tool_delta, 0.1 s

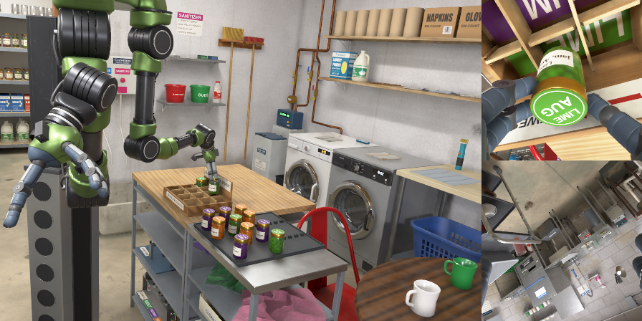R -265 245 607, 30 57 -76, 90 -43 4, 126, tips 0 -75 146, 12 74 147, -12 74 147. L -74 574 1852, 27 96 0, -6 1 100, 42, tips 0 29 145, 12 -30 147, -12 -30 146. Base. Camera 1549, 2 25 97, 100 -8 0

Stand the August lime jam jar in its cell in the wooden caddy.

R500500500 L510501537500500500485t500486496i500513497m500513497 B500500500
